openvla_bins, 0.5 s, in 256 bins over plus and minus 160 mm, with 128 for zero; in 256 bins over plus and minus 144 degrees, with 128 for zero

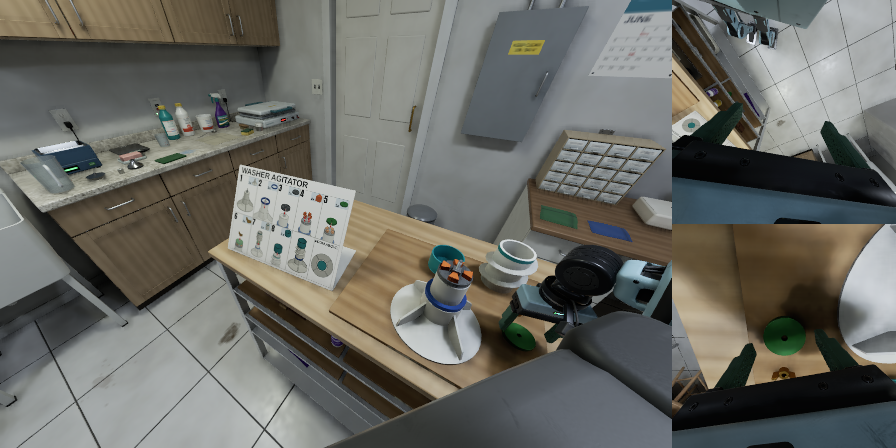R 441 245 517, 0 79 61, -95 -19 25, 82. L -331 101 95, 0 80 60, -96 18 -23, 110. Base. Head -17 37. Camera 563, 0 -80 -60

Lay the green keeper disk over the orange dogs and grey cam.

129 143 143 128 128 128 191 128 128 128 128 128 128 255 128 128 128 128 128
